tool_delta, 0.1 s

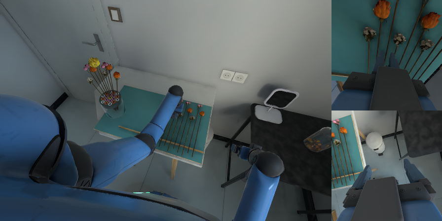R 364 655 243, 20 85 49, 93 0 -38, 94. L 53 777 519, 1 100 1, 95 0 -31, 18. Base. Head 22 54. Camera 834, 0 81 59, 100 0 0

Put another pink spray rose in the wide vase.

R500500500 L500500512500500501500 B500500500
